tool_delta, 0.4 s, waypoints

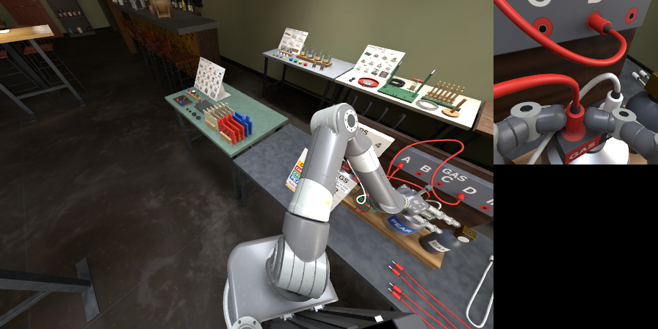R 775 666 335, 92 37 17, 19 -2 -98, 16, tips 0 -21 157, 30 114 166, 0 18 160, -30 118 162. Base. Camera 1669, 0 77 64, 100 0 0

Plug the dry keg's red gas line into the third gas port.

R498501500501468492507t500497501i500510492m500503501r500506495 B500500500
